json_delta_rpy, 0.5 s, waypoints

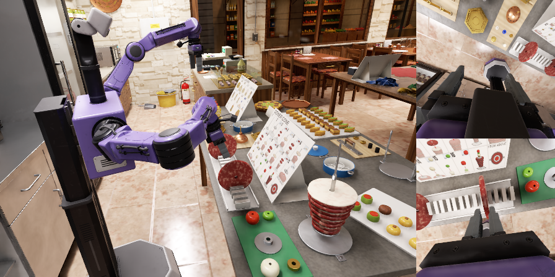R 477 -239 200, 33 -9 -94, -26 -97 1, 19. L 577 318 457, 0 0 -100, 0 -100 0, 94. Base. Camera 85 -1065 693, 33 85 -42, 92 -39 -6

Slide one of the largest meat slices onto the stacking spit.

{"right": {"position": {"x": 19.5, "y": -5.4, "z": -57.7}, "rotation": {"roll": 0.4, "pitch": 0.0, "yaw": 0.0}}, "left": {"position": {"x": 0.2, "y": -0.3, "z": 0.0}}, "base": {"forward": 0.0, "left": 0.1, "turn_left": 0.0}}
